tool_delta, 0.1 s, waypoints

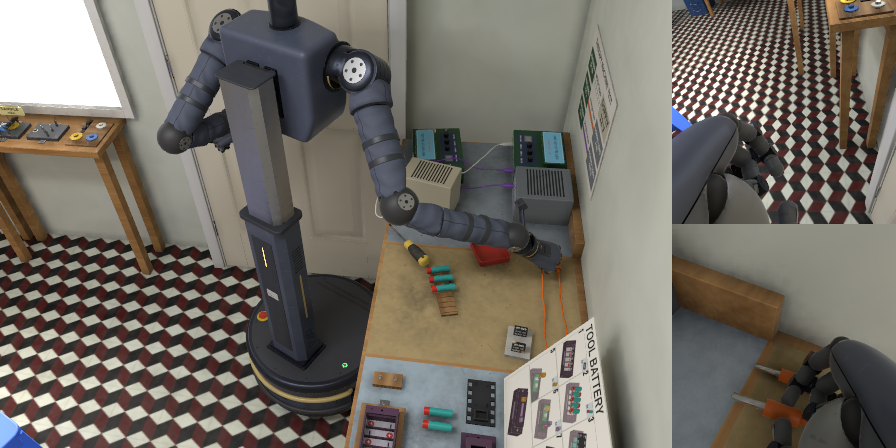R 473 1283 1181, 1 90 43, 99 6 -16, 2, tips 17 34 106, 18 58 108, 7 44 65, -10 41 59, -21 40 53. L -464 1227 1738, -8 91 41, 98 0 19, 11, tips 17 -28 106, 18 -66 108, 7 -43 74, -10 -40 66, -21 -39 60. Base. Camera 1311, -5 68 73, 100 7 0

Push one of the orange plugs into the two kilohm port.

R506495495500500500498t500504498i501495497m500500500r500499500l500501499 L500500500500500500501t500501500i500500500m500500500r500500500l500500500 B500500501
